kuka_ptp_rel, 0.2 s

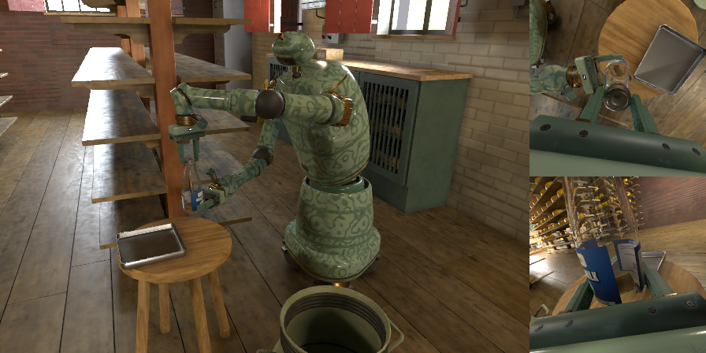R joints 46 -13 -37 65 -127 -5 -48, 695 145 601, 81 58 0, 58 -81 -2, 70. L joints 129 22 -98 71 137 -110 8, 690 138 772, -1 1 -100, 97 24 -1, 42. Torso joints 48. Camera 914 1378 1180, -35 -87 -36, -93 37 0

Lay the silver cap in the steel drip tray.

R: GRIP(60.2)
L: PTP_REL {A1 2.53, A2 -0.45, A3 -4.41, A4 -0.08, A5 1.92, A6 3.33, A7 20.06}
L: GRIP(32.5)
